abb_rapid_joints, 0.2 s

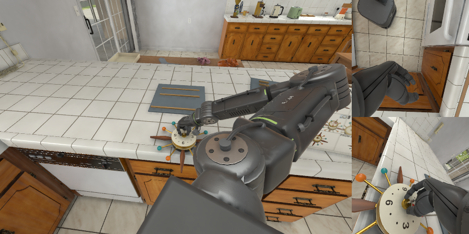R joints 72 121 -111 124 51 -20 35, 271 -493 69, 0 0 -100, 99 -15 0, 4, tips 2 28 104, 22 51 105, 6 37 59, -8 33 53, -18 34 48. L joints 11 97 -30 83 73 -62 -110, 382 714 170, 28 85 -44, 16 41 90, 21, tips 10 -18 104, 17 -47 105, 0 -56 107, -8 -34 51, -18 -31 46. Torso joints 849. Base. Head -62 43. Camera 90 -72 604, 35 -64 -68, -88 -47 0
T_ROB_R: MoveAbsJ [72.3,121.1,-111.4,124.0,51.1,-20.4,34.9], vmax, fine, tool0;
T_ROB_R: g_MoveTo 3.9;
T_ROB_R: Set_thumb [2.2,27.8,104.3];
T_ROB_R: Set_index [21.8,51.1,105.1];
T_ROB_R: Set_middle [5.6,37.4,59.1];
T_ROB_R: Set_ring [-8.1,33.4,53.2];
T_ROB_R: Set_little [-17.8,33.5,48.4];
T_ROB_L: MoveAbsJ [11.1,97.4,-29.9,82.7,73.0,-61.8,-110.1], vmax, fine, tool0;
T_ROB_L: g_MoveTo 20.7;
T_ROB_L: Set_thumb [9.6,-18.2,104.2];
T_ROB_L: Set_index [17.3,-47.4,105.0];
T_ROB_L: Set_middle [0.0,-55.6,107.2];
T_ROB_L: Set_ring [-8.2,-33.6,51.3];
T_ROB_L: Set_little [-17.6,-31.4,46.2];
Set_torso [848.7];
Set_base [0.0,0.0,0.0];
Set_head [-61.8,43.0];

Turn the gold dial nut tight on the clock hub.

T_ROB_R: MoveAbsJ [72.3,121.1,-111.5,124.0,51.0,-20.4,35.0], vmax, fine, tool0;
T_ROB_R: g_MoveTo 0.0;
T_ROB_R: Set_thumb [12.4,34.7,102.4];
T_ROB_R: Set_index [15.8,43.1,102.1];
T_ROB_R: Set_middle [5.6,37.4,58.7];
T_ROB_R: Set_ring [-8.1,33.4,52.4];
T_ROB_R: Set_little [-17.5,33.5,48.1];
T_ROB_L: g_MoveTo 21.0;
T_ROB_L: Set_thumb [10.4,-18.4,104.0];
T_ROB_L: Set_middle [0.0,-55.8,107.3];
T_ROB_L: Set_ring [-8.3,-33.8,51.7];
T_ROB_L: Set_little [-16.8,-32.2,46.0];
Set_base [0.0,0.1,0.0];
